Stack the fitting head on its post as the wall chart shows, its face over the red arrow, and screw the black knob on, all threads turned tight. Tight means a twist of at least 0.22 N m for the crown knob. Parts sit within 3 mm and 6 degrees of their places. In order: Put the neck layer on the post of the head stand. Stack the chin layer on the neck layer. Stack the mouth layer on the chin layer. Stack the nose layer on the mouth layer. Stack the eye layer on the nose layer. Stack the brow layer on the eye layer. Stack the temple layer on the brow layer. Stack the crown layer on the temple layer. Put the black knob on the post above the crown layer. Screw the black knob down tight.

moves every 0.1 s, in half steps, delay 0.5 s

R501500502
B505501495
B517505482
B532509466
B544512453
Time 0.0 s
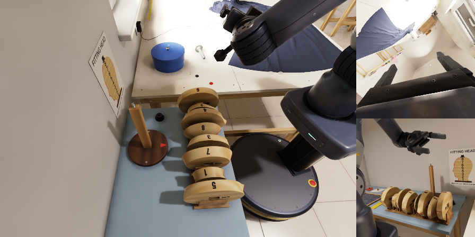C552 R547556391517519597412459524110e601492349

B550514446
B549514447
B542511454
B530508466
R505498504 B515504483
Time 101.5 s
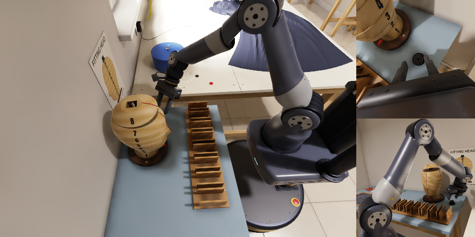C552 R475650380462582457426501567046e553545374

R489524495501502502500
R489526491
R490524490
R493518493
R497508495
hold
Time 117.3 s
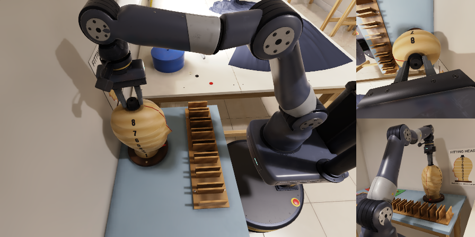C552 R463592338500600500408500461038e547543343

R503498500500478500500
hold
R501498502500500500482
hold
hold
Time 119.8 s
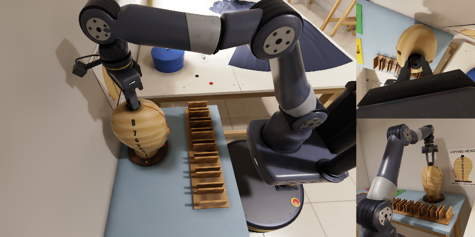C552 R463592338500600500457500590029e548543343

R503500500502610499500
R503500500502610499500
R503500500502610499500
R503500500502610499500
R503500500502610499500
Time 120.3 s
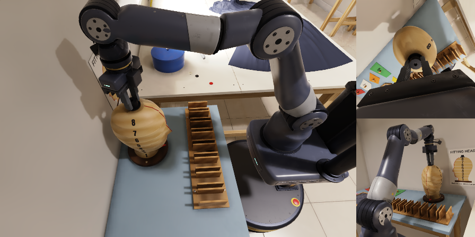C552 R463592338499600500556500583029e548543343

R503500500500608500500
R503500500500610500500
R503500500502610499500
R503500500500610500500
R503500500500602500500
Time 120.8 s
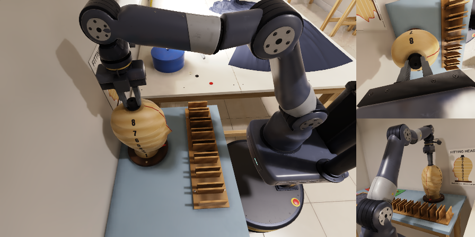C552 R463592338499600500600501493029e548543343

R503500500500564500500
R503500500500522500500
hold
R503498500500500500500
hold
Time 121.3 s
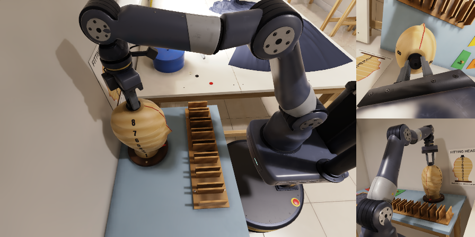C552 R463592338499600500545500411029e548543343

R503498500500500500510
hold
hold
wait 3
R501500502500492500500
R501500502500454500500
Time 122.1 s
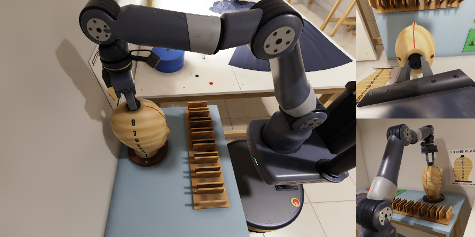C552 R463592338499600500527500404029e548543343

R501498502500412500500
R503498500500396500500
R503498500500390500500
R503498500500390500500
R501498502497392500500
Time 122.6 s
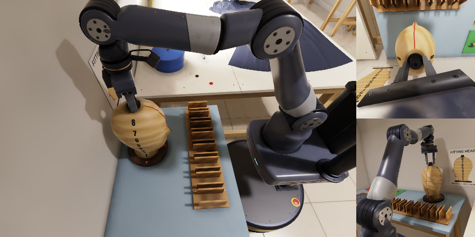C552 R463592338500600500542500409039e548543343

R501498502497392500500
R502498503500390500500
R503498500500392500500
R503498500500392500500
R503500500498390501500
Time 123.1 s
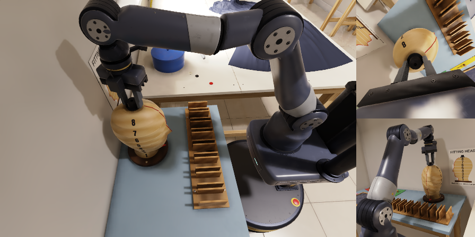C552 R463592338500600500599500488039e548543343

R503498500498390501500
R501498502500390500500
R501498502500390500500
R503500500500390500500
R503498500500392500500
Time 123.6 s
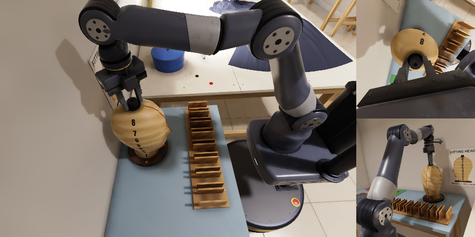C552 R463592338499600500560500580039e548543343

R501498502500392500500
R501500502500390500500
R503498500500390500500
R503498500500390500500
R501498502500390500500
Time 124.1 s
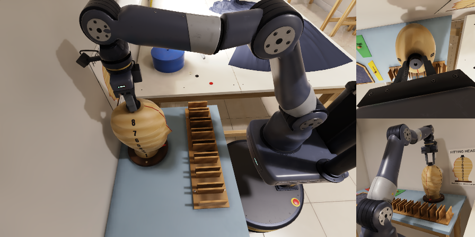C552 R463592338499600500461500592039e548543343

R501498502499392498500
R503498500499392498500
R503498500498390501500
R503498500498392501500
R501498502500392500500
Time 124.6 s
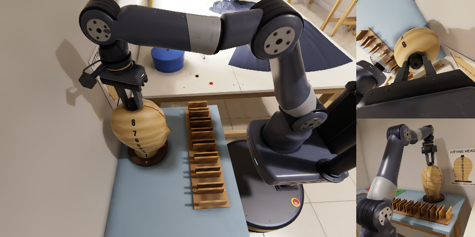C552 R463592338500600500401499512039e548543343

R501500502500392500500
R503498500498398501500
R503498500498436501500
R501498502500478500500
hold
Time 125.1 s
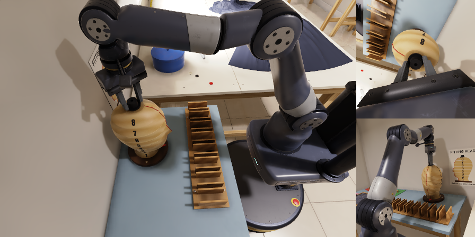C552 R463592338500600500439500421039e548543343

R503498500500500500482
hold
hold
hold
R501498502500508500500
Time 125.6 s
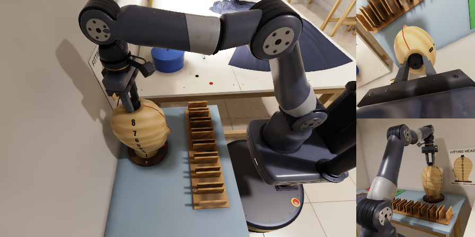C552 R463592338500600500484500401039e548543343

R501498502500546500500
R501500502500588500500
R501500502501608502500
R501500502501610502500
R501500502500610500500
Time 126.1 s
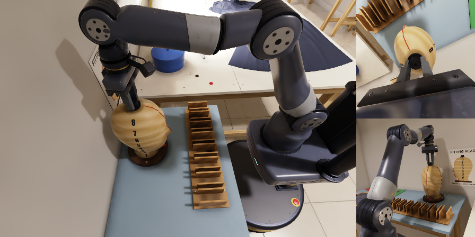C552 R463592338500600500482500402029e548543343

R501500502502608499500
R502500503502610499500
R504498502502610499500
R504498502502610499500
R504498502502610499500
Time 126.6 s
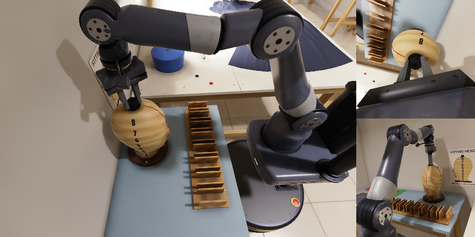C552 R463592338500600500409499458029e548543343

R504500502502610499500
R504500502502608499500
R504500502502608499500
R504500502502610499500
R504500502502612499500
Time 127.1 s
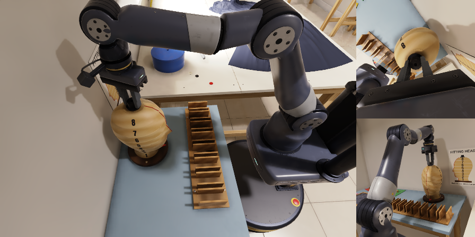C552 R463592338499600500418499557029e548543343

R504500502500610500500
R504500502500608500500
R503500500500610497500
R503500500502610499500
R503498500500610500500
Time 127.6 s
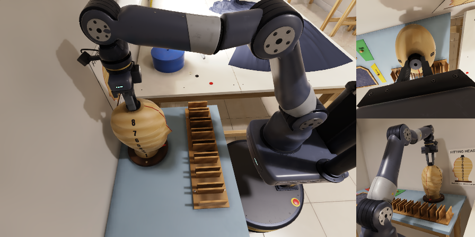C552 R463592338499600500508500600029e548543343

R503498500500610500500
R503498500500610500500
R503498500502610499500
R503500500502610499500
R503500500500608500500
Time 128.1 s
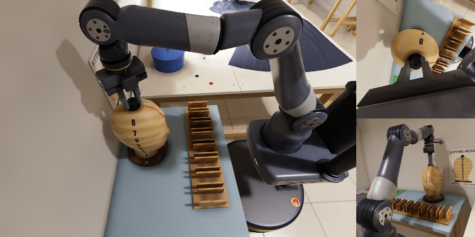C552 R463592338499600500590501543029e548543343

R503500500500608500500
R503500500502610499500
R503500500502602499500
R503498500500564500500
R503498500500522500500
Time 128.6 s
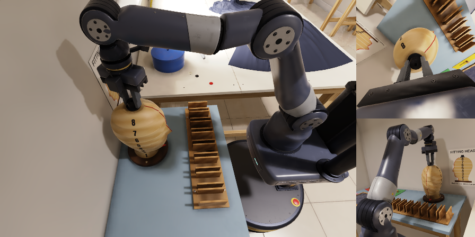C552 R463592338499600500583500444029e548543343

hold
hold
R503498500500500500510
hold
hold
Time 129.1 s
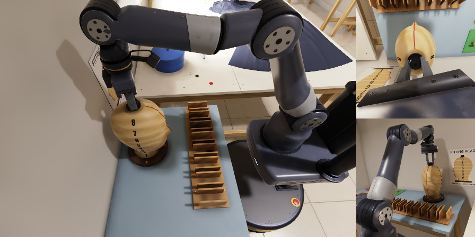C552 R463592338500600500527500404029e548543343

hold
R501500502500474500500
R501500502500430500500
R501498502500400500500
R503498500498392501500
R503498500498390501500
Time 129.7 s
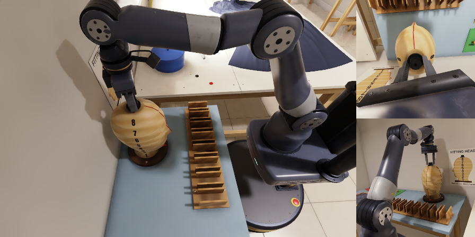C552 R463592338500600500527500404039e548543343

R501498502500390500500
R501498502500390500500
R503498500500392500500
R503498500500390500500
R501500502499390498500
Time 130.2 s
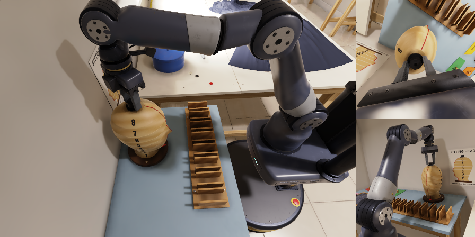C552 R463593338499600500586500449039e548543343

R501500502499390498500
R503498500498392501500
R503496500498390501500
R501498502500390500500
R501500502500390500500
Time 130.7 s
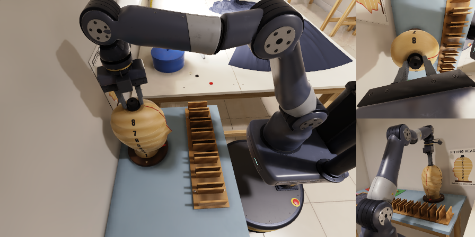C552 R463592338500600500587500549039e548543343

R503498500500390500500
R503498500500390500500
R503498500500390500500
R501498502500390500500
R501498502499392498500
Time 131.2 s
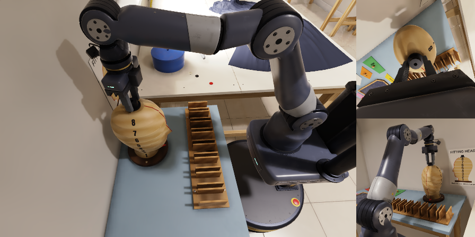C552 R463593338500600500502500600039e548543343

R503500500499390498500
R503498500498390501500
R503498500498392501500
R501498502500390500500
R501498502500390500500
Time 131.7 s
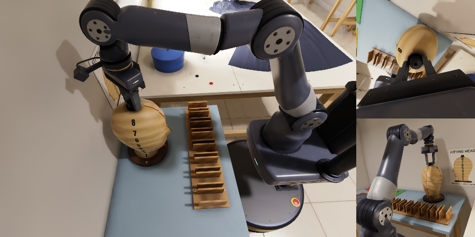C552 R463592338500600501415499552039e548543343

R503498500498390501500
R503498500498390501500
R501498502500390500500
R501500502500416500500
R503500500500460500500
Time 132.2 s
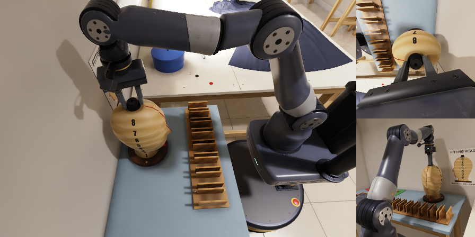C552 R463592338500600500412500452039e548543343

hold
hold
R501498502500502500482
hold
hold
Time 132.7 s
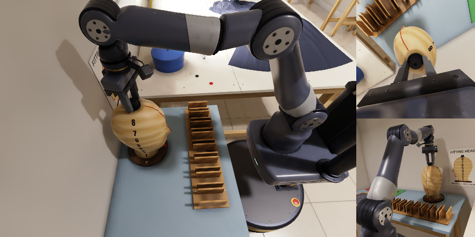C552 R463593338500600500483500401039e548543343

hold
hold
hold
R503498500498524501500
R503498500500568500500
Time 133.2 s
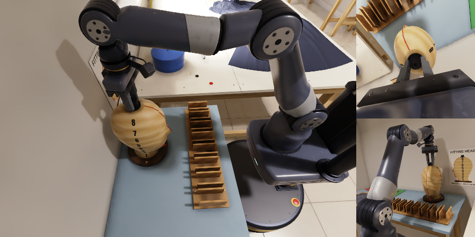C552 R463593338500600500484500401029e548543343

R503498500500600500500
R503498500500608500500
R503498500500608500500
R503498500500610500500
R503498500502610499500
R503498500502610499500
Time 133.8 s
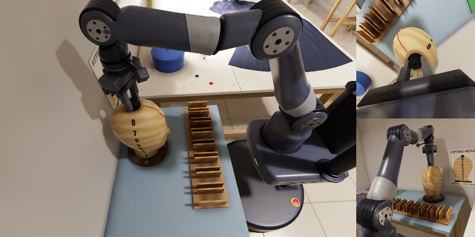C552 R463593338500600500443500418029e548543343

R503498500502610499500
R503498500502608499500
R503498500502610499500
R503498500500610500500
R503498500500610500500
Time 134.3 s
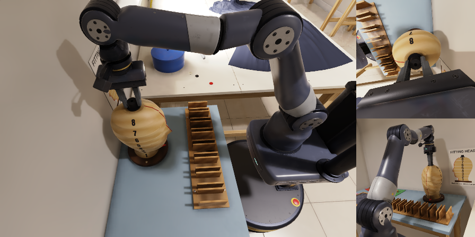C552 R463593338500600500400500509029e548543343

R503498500500610500500
R503498500500608500500
R503498500502610499500
R503498500502610499500
R503498500500608500500
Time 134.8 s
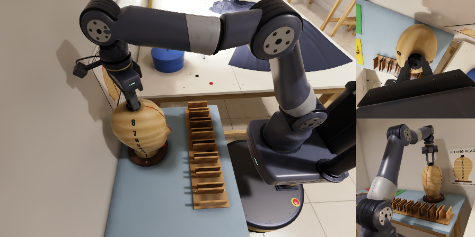C552 R463593338500600500457500590029e548543343

R503498500501610502500
R503498500503610500500
R503498500502610499500
R503498500500610500500
R503498500500610500500
